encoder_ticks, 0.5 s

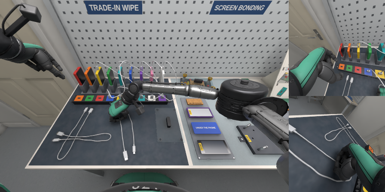R joints 77 14 -96 83 103 -50 -51, 389 127 -4, 0 2 -100, -33 94 2, 0, tips 17 40 106, 19 53 107, 6 43 70, -9 40 61, -21 39 56. L joints 123 88 -103 130 67 -79 83, 451 318 255, 17 -23 -96, -82 -57 0, 26, tips 15 -18 124, 15 -75 125, 6 -44 74, -10 -40 66, -21 -39 60. Torso joints 285. Base. Head 0 43. Camera 117 0 488, 67 0 -74, 0 -100 0
2921,2209,960,2991,3219,1476,1464,0,17,40,106,19,53,107,6,43,70,-9,40,61,-21,39,56,3445,3052,881,3530,2812,1152,2996,26,15,-18,124,15,-75,125,6,-44,74,-10,-40,66,-21,-39,60,285,0,0,2048,2048,2541

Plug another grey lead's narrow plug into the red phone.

2925,2213,961,2999,3216,1473,1471,0,18,44,104,20,48,105,7,45,65,-10,41,58,-21,40,53,3445,3051,882,3530,2812,1152,2996,26,15,-19,124,15,-75,125,6,-44,74,-10,-40,66,-21,-39,60,285,0,0,2048,2048,2540
